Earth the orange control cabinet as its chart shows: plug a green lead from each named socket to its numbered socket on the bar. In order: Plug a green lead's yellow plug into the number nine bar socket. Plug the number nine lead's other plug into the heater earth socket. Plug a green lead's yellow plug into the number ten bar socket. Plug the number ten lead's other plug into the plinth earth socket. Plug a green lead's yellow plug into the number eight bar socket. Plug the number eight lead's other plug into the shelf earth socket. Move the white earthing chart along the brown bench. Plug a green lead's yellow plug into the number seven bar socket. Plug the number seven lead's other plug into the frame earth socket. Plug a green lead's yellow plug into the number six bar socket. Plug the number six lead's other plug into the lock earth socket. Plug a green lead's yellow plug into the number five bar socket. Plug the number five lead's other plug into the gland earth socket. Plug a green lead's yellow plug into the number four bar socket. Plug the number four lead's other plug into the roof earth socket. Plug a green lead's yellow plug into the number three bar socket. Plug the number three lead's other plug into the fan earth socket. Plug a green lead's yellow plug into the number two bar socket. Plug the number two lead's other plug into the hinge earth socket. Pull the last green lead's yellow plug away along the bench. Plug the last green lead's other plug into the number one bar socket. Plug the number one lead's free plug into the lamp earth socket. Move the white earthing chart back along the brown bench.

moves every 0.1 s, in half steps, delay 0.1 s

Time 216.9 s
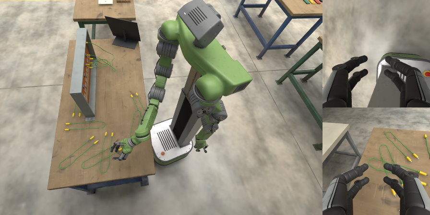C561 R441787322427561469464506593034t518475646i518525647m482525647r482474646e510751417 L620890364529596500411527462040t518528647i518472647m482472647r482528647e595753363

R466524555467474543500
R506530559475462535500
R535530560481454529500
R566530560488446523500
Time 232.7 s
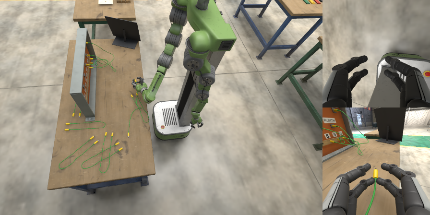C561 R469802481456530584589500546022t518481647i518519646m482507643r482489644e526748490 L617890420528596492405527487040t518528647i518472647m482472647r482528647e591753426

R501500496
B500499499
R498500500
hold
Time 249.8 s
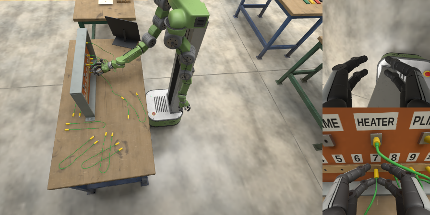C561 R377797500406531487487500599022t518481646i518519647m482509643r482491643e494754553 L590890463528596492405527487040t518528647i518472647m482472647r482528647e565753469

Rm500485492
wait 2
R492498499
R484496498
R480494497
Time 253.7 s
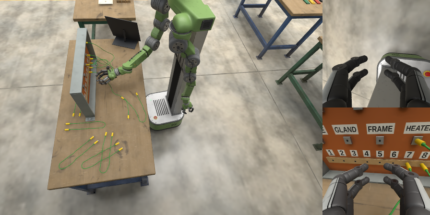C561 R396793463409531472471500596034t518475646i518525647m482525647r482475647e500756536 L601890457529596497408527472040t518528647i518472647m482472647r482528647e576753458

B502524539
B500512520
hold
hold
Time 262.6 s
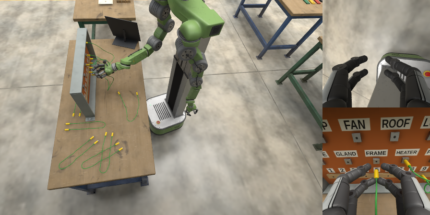C561 R391775475406531486486500599021t518481647i518519646m482509643r482491643e505748537 L608890454529596500411527463040t518528647i518472647m482472647r482528647e582753454

R471502497502504496500
R463502496
R463502496
R469500496
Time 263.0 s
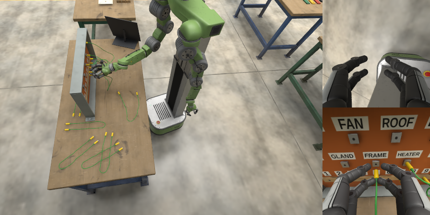C561 R384775474406533488488500599021t518481647i518519646m482509643r482491643e500748533 L608890454529596500411527463040t518528647i518472647m482472647r482528647e582753454

R477500497
R485500500
R487498501
hold
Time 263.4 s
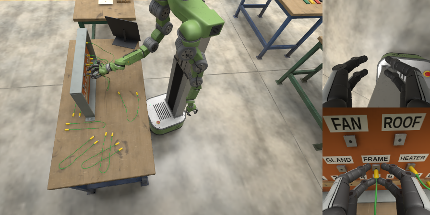C561 R380775474406533488488500599021t518481647i518519646m482509643r482492642e497747531 L608890454529596500411527463040t518528647i518472647m482472647r482528647e582753454

hold
hold
R490500498
R484500498
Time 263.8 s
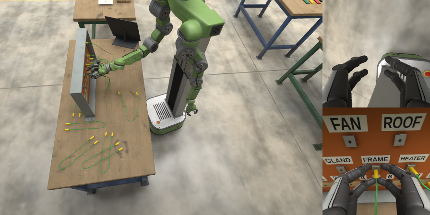C561 R380775474406533488488500599021t518481647i518519646m482509643r482491642e497747531 L608890454529596500411527463040t518528647i518472647m482472647r482528647e582753454

R479498498
R477498499
R475498498
R476500496
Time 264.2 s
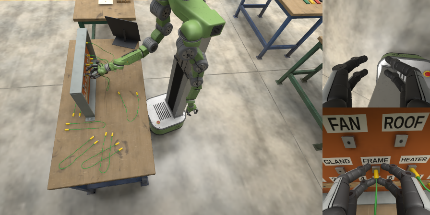C561 R378775474406533488488500599021t518481647i518519646m482509643r482491642e495747529 L608890454529596500411527463040t518528647i518472647m482472647r482528647e582753454

R489500500
R497500501
R504500502
R507500503
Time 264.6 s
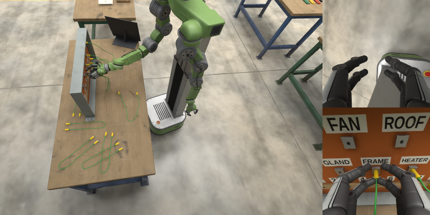C561 R378775474406533488488500599021t518481647i518519646m482509643r482491642e496747530 L608890454529596500411527463040t518528647i518472647m482472647r482528647e582753454

R507500503
hold
hold
R506500502
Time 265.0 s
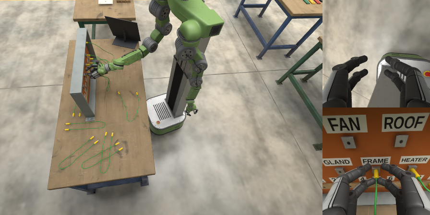C561 R379775474406533488488500599021t518481647i518519646m482508643r482491643e496747530 L608890454529596500411527463040t518528647i518472647m482472647r482528647e582753454

Rt500498500i500502500m500510503r500489504
R504500502t500494500i500506500m500521504r500480504
Rt500494500m500524504r500477504
R504498500m500512501r500489501
R510498502m500501500r500499500
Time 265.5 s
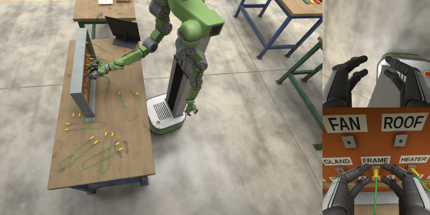C561 R379775474406533488488500599032t518476647i518524646m482528647r482472647e497747530 L608890454529596500411527463040t518528647i518472647m482472647r482528647e582753454

R524494504m500496500r500504500
R538490507m500497500
R548490509
R549488507
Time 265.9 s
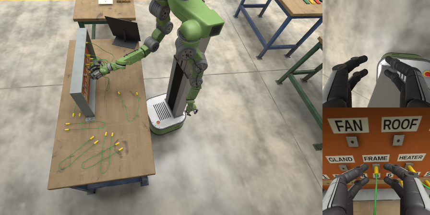C561 R385774475406533488488500599033t518475647i518524646m482526647r482474647e502747534 L608890454529596500411527463040t518528647i518472647m482472647r482528647e582753454

R539488505
R526490504
R512496503
R502500501
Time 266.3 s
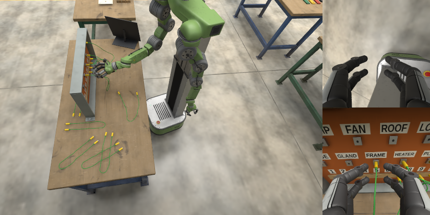C561 R393771476406533488488500599033t518475647i518525646m482526647r482475647e506747538 L608890454529596500411527463040t518528647i518472647m482472647r482528647e582753454

hold
hold
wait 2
R500500500
hold
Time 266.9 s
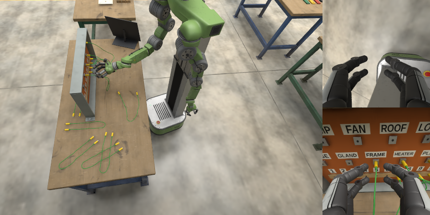C561 R393772475406533488488500599033t518475647i518525646m482526647r482475647e506747537 L608890454529596500411527463040t518528647i518472647m482472647r482528647e582753454

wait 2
R529504503
R561508503500504500500
R590520502500508500500
R609530497499514502500
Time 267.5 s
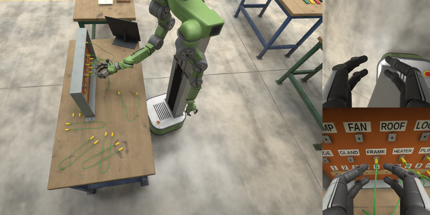C561 R402773476406533490489500599033t518475647i518525646m482526647r482475647e511747542 L608890454529596500411527463040t518528647i518472647m482472647r482528647e582753454

R616542491499518502500
R614548486499522502500
R613552483500524500500
R613552482500524500500
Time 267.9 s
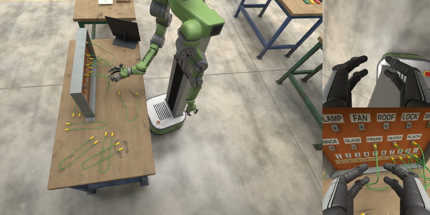C561 R426782474405532502502500600034t518475647i518525646m482525647r482475647e511749543 L608890454529596500411527463040t518528647i518472647m482472647r482528647e582753454

R613554482500524500500
R613554483500524500500
R615552484500524500500
R615550484501524498500
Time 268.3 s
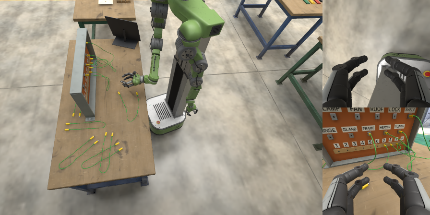C561 R450793471406530518519501598034t518475647i518525646m482525647r482475647e511751531 L608890454529596500411527463040t518528647i518472647m482472647r482528647e582753454

R608546484501522498500
R597542484501520498500
R578534489499516497500
R555522492499512497500
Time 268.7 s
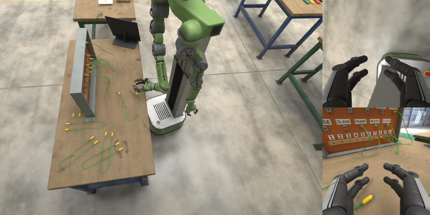C561 R473802468410530531532500595034t518475647i518525646m482525647r482475647e516749515 L608890454529596500411527463040t518528647i518472647m482472647r482528647e582753454

R528512496
R508504501
hold
hold
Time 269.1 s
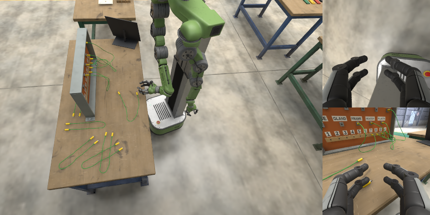C561 R478804467411530534536500593034t518475647i518525646m482525647r482475647e518748512 L608890454529596500411527463040t518528647i518472647m482472647r482528647e582753454

hold
hold
R498500499
hold
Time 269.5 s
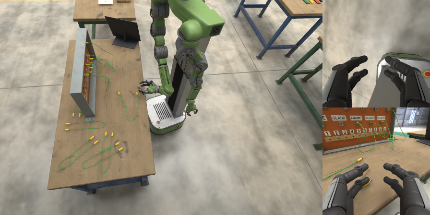C561 R478804467411531534536500593034t518475647i518525646m482525647r482475647e518748512 L608890454529596500411527463040t518528647i518472647m482472647r482528647e582753454

R497500501
hold
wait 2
B502502497
B508509487
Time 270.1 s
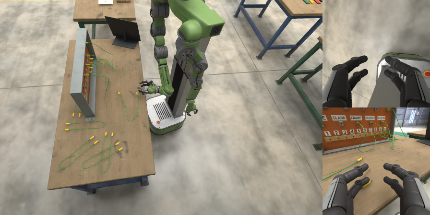C561 R478804467411531534536500593034t518475647i518525646m482525647r482475647e518748511 L608890454529596500411527463040t518528647i518472647m482472647r482528647e582753453

B516518472
B524526457
R493504489 B531533445
B537539436
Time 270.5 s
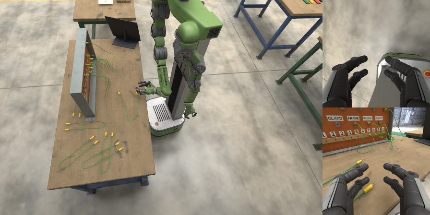C561 R471804465415531542544501590034t518475647i518525646m482525647r482475647e514749502 L599890439529596496408527472040t518528647i518472647m482472647r482528647e570753437

B542543429
B544544426
B543544426
B541542430
